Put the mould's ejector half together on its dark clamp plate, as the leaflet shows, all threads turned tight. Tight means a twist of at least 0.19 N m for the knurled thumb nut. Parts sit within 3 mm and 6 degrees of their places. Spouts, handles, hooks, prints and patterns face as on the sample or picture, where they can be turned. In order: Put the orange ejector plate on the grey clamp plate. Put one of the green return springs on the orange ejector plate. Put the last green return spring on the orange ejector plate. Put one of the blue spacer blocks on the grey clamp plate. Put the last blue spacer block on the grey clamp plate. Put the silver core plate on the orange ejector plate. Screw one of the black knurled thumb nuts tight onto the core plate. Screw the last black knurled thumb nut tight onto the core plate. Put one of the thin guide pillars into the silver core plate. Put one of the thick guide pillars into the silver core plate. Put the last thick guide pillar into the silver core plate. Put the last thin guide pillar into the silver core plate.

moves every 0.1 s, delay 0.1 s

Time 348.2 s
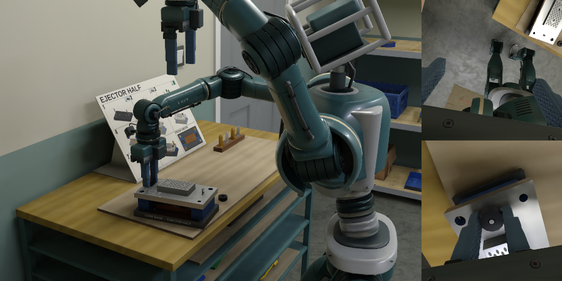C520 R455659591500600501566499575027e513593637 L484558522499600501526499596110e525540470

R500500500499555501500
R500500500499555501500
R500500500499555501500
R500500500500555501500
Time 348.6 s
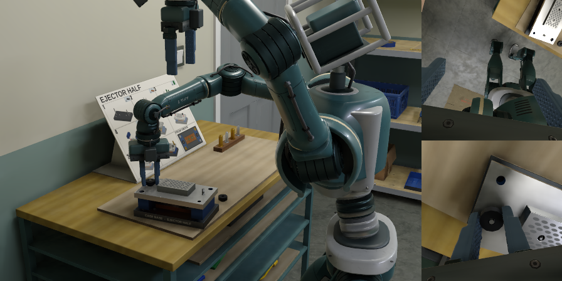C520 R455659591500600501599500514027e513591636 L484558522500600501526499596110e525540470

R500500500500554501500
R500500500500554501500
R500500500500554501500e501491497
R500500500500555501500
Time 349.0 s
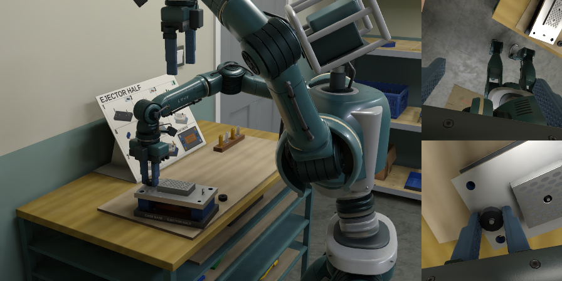C520 R455659591500600501578501438027e513590636 L484558522499600501526499596110e525540470

R500500500500555500500
R500500500500555500500
R500500500500555500500
R500500500500555500500
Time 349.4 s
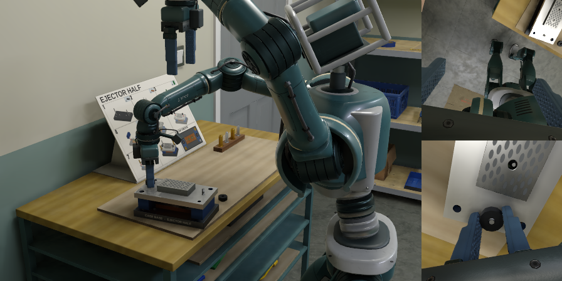C520 R455659591500600501508501400027e513587634 L484558522499600501526499596110e525540470

R500500500500555501500
R500500500500555501500e501491495
R500500500500555500500
R500500499499554500500
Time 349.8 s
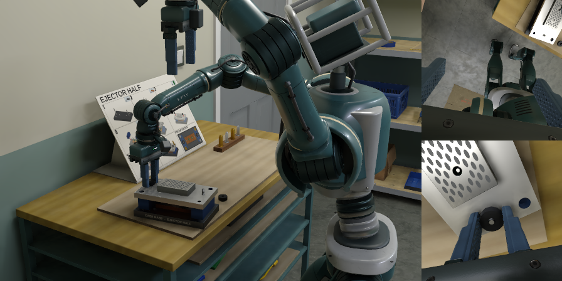C520 R455659591500600502425501433027e513583632 L484558522499600501526499596110e525540470

R500500499499554501500
R500500499500555501500
R500500499500555501500
R500501499500553501500e501491493
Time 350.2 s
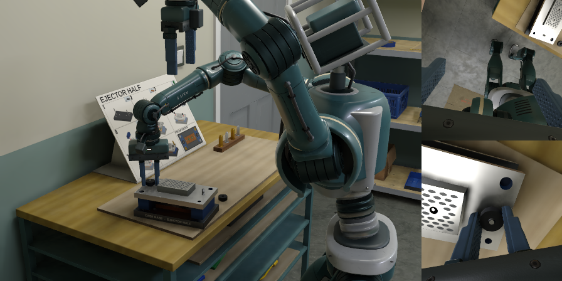C520 R455659591501600501400500509027e514580630 L484558522499600501526499596110e525540470

R500500499500544501500
R500500499500533501500
R500500499500518501500
hold
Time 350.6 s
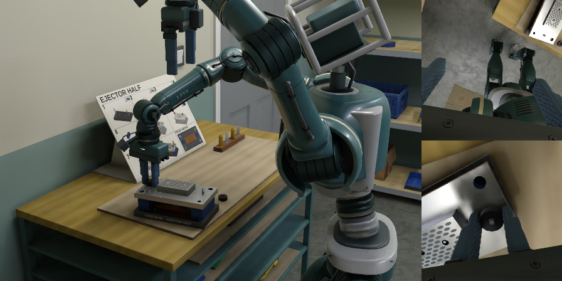C520 R455659591501600501420500560027e514578628 L484558522499600501526499596110e525540470

R500500499500501500500
hold
hold
R500500499500499500510
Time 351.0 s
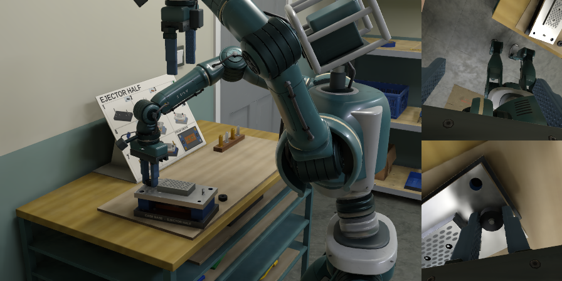C520 R455659591500600501424500565027e514578628 L484558522499600501526499596110e525540470

R500500499500497500508
R500501500500487500500
R500500501500475500500
R500500501500461500500
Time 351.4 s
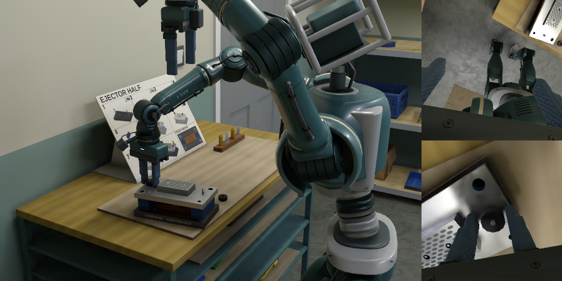C520 R455659591500600501419500558035e514578628 L484558522499600501526499596110e525540470

R500500500500451500500
R500500501501446500500
R500500501501445500500
R500500500500445500500
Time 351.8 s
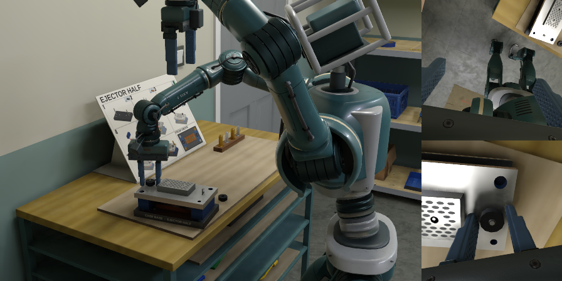C520 R455659591500600501401500484035e514582631 L484558522499600501526499596110e525540470

R500500500500445500500
R500500500501446500500e499504502
R500500500501446500500
R500500500500445499500
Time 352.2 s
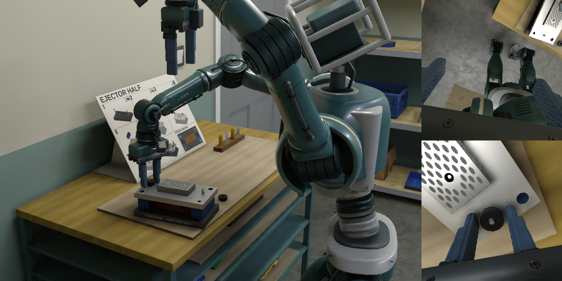C520 R455659591500600501435501424035e513584633 L484558522499600501526499596110e525540470

R500500500500445499500
R499500500500445500500
R500500500501445500500
R500500500501445500500
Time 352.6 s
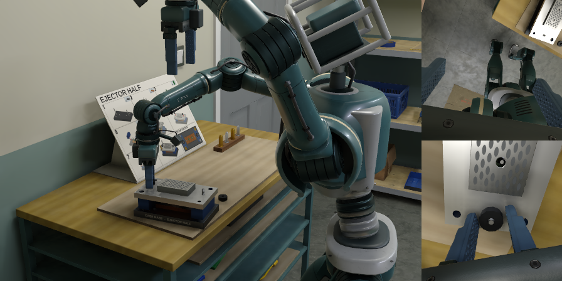C520 R455659591500600501512501401035e513587634 L484558522499600501526499596110e525540470

R500500500500446500500
R500500500500446500500
R500500500500445499500e500503501
R500501500500445499500
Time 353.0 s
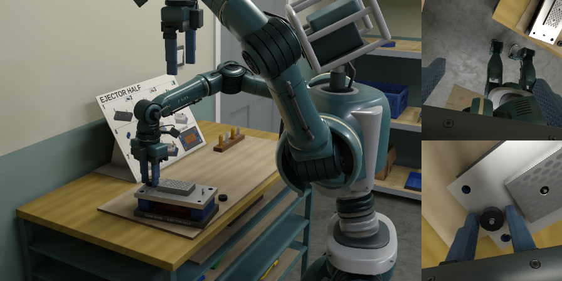C520 R455659591499600501580501440035e513590636 L484558522499600501526499596110e525540470

R500501500500446500500
R500500501501445500500
R500499501501445500500
R500500500500445500500
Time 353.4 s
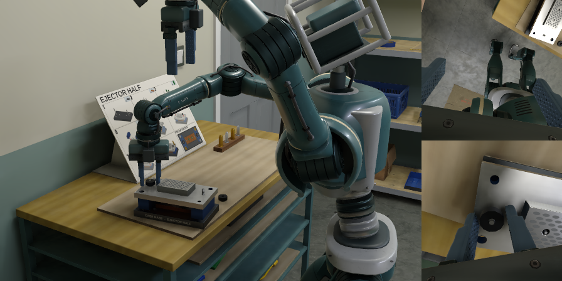C520 R455659591499600501596500528035e513592637 L484558522499600501526499596110e525540470

R500500500500445499500
R500500500501446499500
R500500499500446500500
R500501500500445500500e500500500
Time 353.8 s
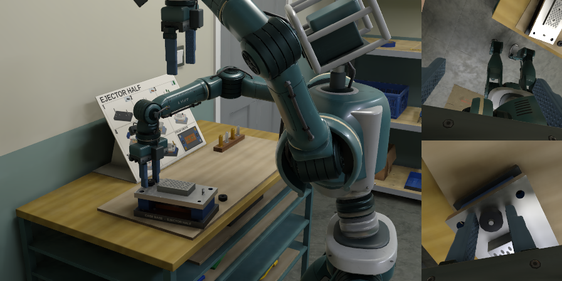C520 R455659591500600501554499584035e513594637 L484558522499600501526499596110e525540470

R500500500500447500500
R500499500501455500500
R500500500501467500489
R500501500500482500500
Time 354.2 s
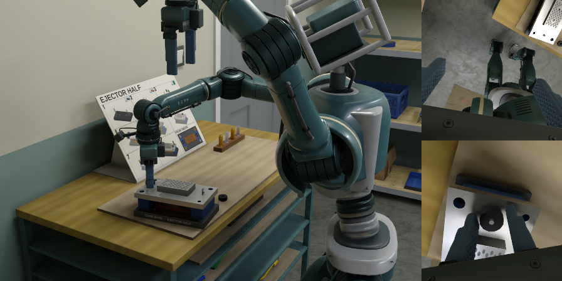C520 R455659591500600501482499598035e513595637 L484558522499600501526499596110e525540470

R500500500500496500500
R500500500500512500494
R500500500500525500500
R500500500500539500500
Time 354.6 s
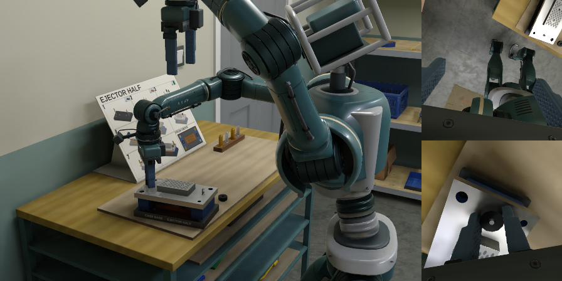C520 R455659591500600501473499596027e513595637 L484558522499600501526499596110e525540470

R500500500499549500500
R500500500499554500500
R500500500499555500500
R500500500499555501500
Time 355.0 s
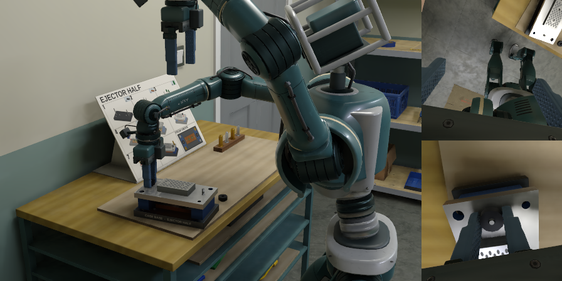C520 R455659591500600501539499592027e513594637 L484558522499600501526499596110e525540470

R500500500499555501500e501492500
R500500500499554501500
R500500500500554501500
R500500500500554501500
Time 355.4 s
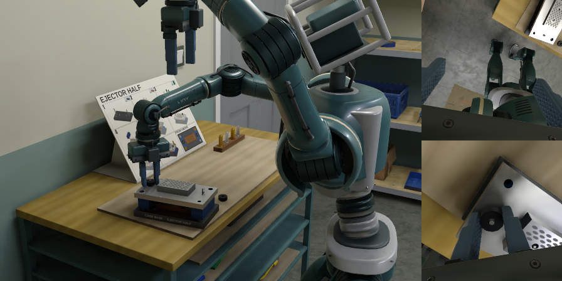C520 R455660591500600501594500534027e513592636 L484558522499600501526499596110e525540470

R500500500500554501500
R500500500500555501500
R500500500500555501500
R500500500500554501500
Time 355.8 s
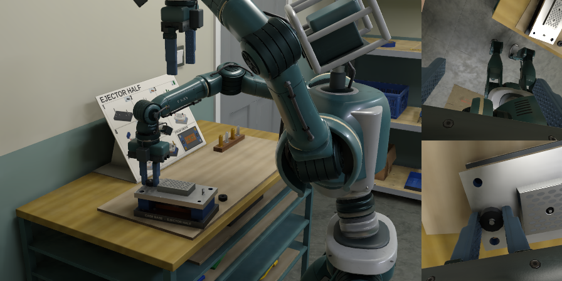C520 R455660591500600501589500455027e513590636 L484558522499600501526499596110e525540470

R500500500500554501500
R500500500500555501500e501491497
R500500500500555501500
R500500500500555501500
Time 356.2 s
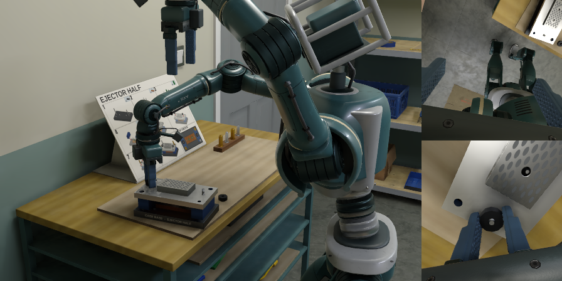C520 R455660591500600501529501404027e513588635 L484558522499600501526499596110e525540470

R500500500500555500500
R500500500500554500500
R500500500500554500500
R500500500500555500500e501491494
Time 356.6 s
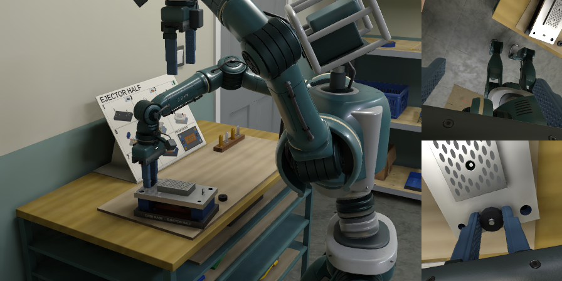C520 R455660591500600501450501413027e513585633 L484558522499600501526499596110e525540470

R500500500500555500500
R500500500500554501500
R500500500500554501500
R500500500499555501500
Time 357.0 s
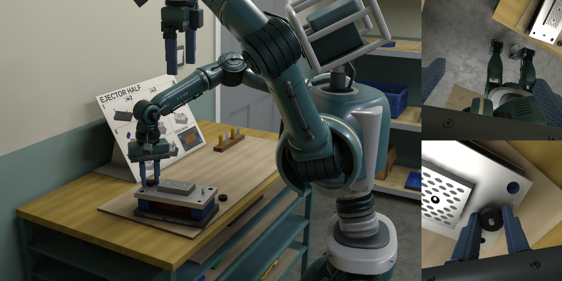C520 R455660591501600502403501477027e513582631 L484558522499600501526499596110e525540470

R500500500499553501500
R500500500500544501500
R500500499500533500500
R500500499500519500500
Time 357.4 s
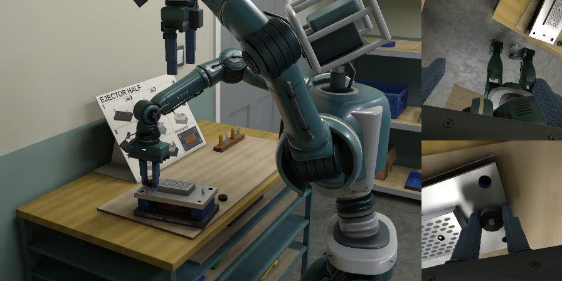C520 R455660591500600501413500550027e514579629 L484558522499600501526499596110e525540470

hold
hold
R500500500500499500510
R500500500500497500508
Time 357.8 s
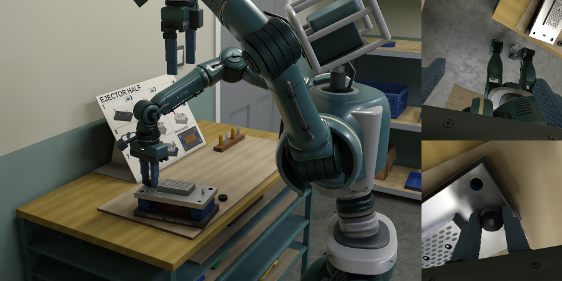C520 R455660591500600501423500564027e514579628 L484558522499600501526499596110e525540470

R500500500501487500500
R500500500501475500500
R500500500500461500500
R500500501500451500500
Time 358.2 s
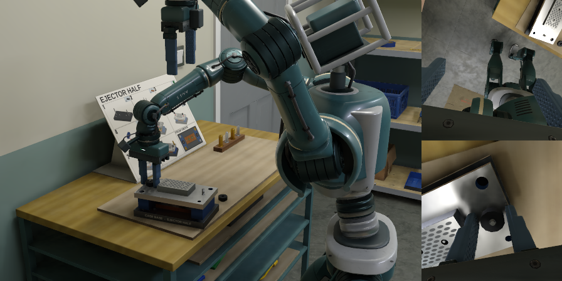C520 R455660591500600501412500547035e514579629 L484558522499600501526499596110e525540470

R500500501500447500500
R500500500500446500500
R500501500500445499500e500505503
R500500500501446499500
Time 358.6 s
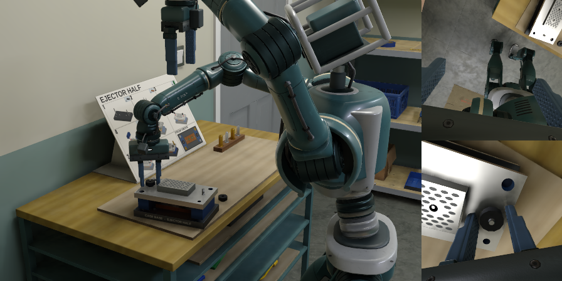C520 R455660591500600501404500473035e513583632 L484558522499600501526499596110e525540470

R500500500501445500500
R500500500500445500500
R500500501500446500500
R500500500500446500500
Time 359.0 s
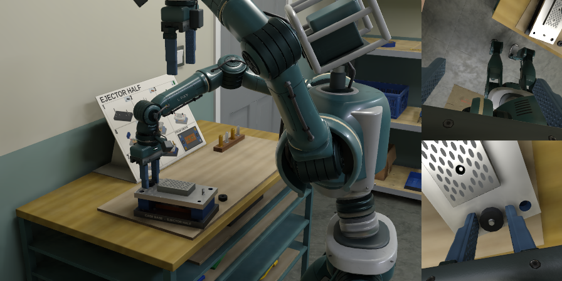C520 R455660591500600502454501411035e513585633 L484558522499600501526499596110e525540470

R500500500500445500500
R500500500500445500500
R500500500501445500500
R500501500501445500500
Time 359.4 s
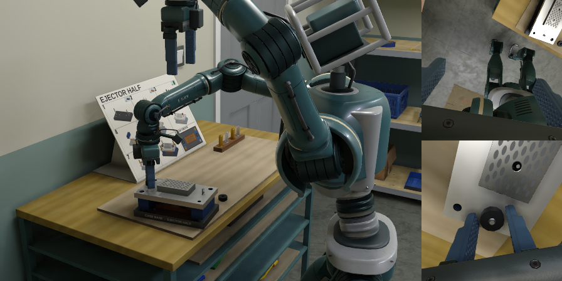C520 R455660591499600501543501410035e513589635 L484558522499600501526499596110e525540470

R500500500500446499500
R500500500500446499500
R500500500500446500500e500501501
R500500500500445500500
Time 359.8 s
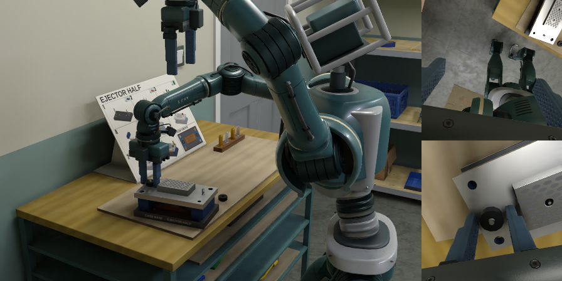C520 R455660591500600501591501459035e513591636 L484558522499600501526499596110e525540470

R500499500501445500500
R500500500501446500500
R500500500500445500500
R500501500500445499500
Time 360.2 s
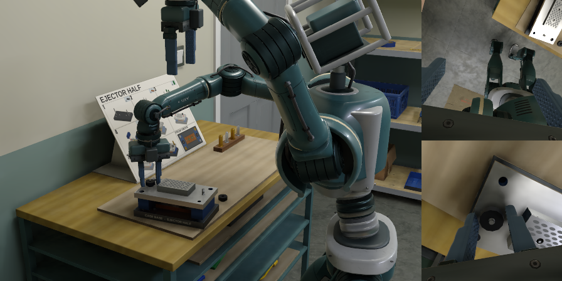C520 R455660591499600501592500539035e513592637 L484558522499600501526499596110e525540470

R500501500501445499500
R500500500500446500500
R500500500500446500500
R500500500501447500500
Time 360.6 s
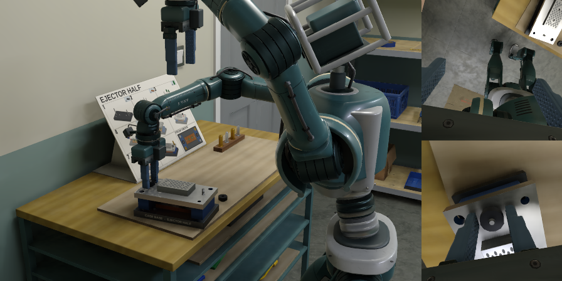C520 R455660591500600500535500594035e513595637 L484558522499600501526499596110e525540470

R500500500501455500500
R500500500500467500486
R500500500500482499500
R500500500500496500500
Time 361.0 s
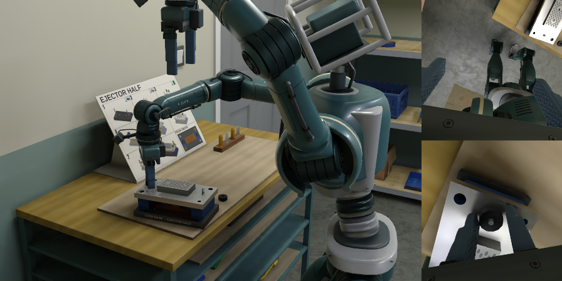C520 R455660591500600501470499595029e513596638 L484558522499600501526499596110e525540470

R500500500500512500500e500496499
R500500500500525500500
R500500500500539500500
R500500500500549500490
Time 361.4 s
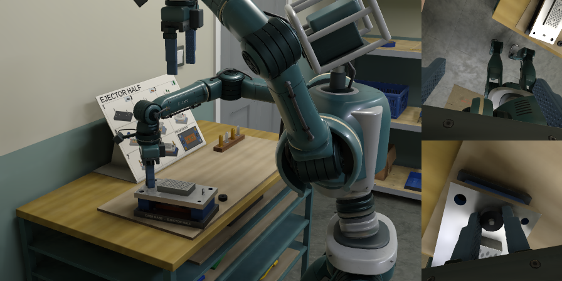C520 R455660591500600501483499599027e513595637 L485558522499600501526499596110e525540470

R500500500500553500500
R500500500500554501500
R500500500500554501500
R500500500499554501500e501492500
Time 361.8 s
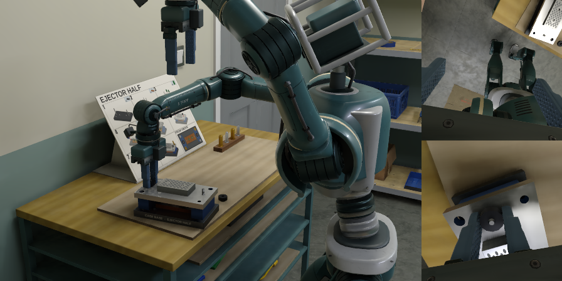C520 R455660591500600501556499583027e513595637 L484558522499600501526499596110e525540470

R500500500499554501500
R500500500500554501500
R500500500500554501500
R500500500500554501500
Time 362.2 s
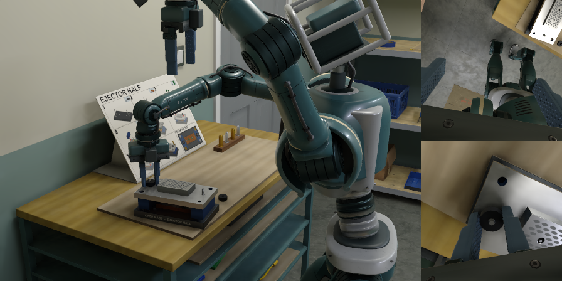C520 R455660591500600501598499517027e513592636 L484558522499600501526499596110e525540470

R500500500500554502500
R500500500500554502500
R500500500500555501500
R500500500500554501500
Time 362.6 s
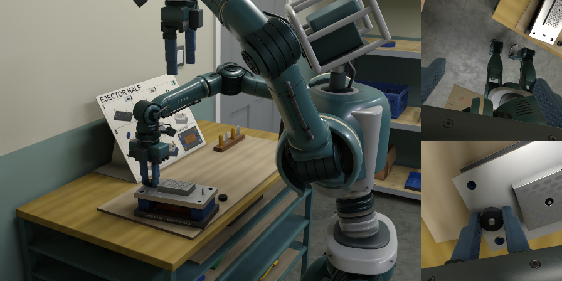C520 R455660591500600501581500441027e513591636 L484558522500600501526499596110e525540470

R500500500501554501500e501491496
R500500500501554501500
R500500500501554501500
R500500500501554501500
